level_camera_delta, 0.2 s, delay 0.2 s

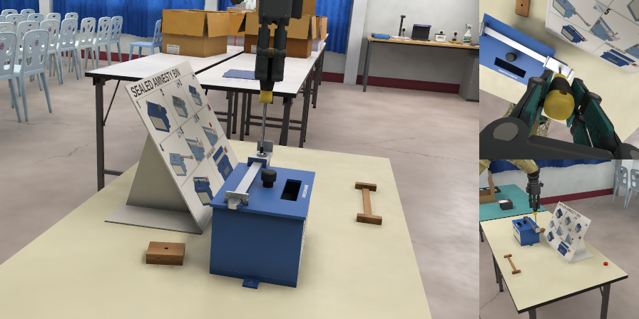R 63 123 949, 0 100 -2, 2 2 100, 31. Camera 425, 2 30 95, 100 -7 0

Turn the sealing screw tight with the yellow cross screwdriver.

R500503499500586499491
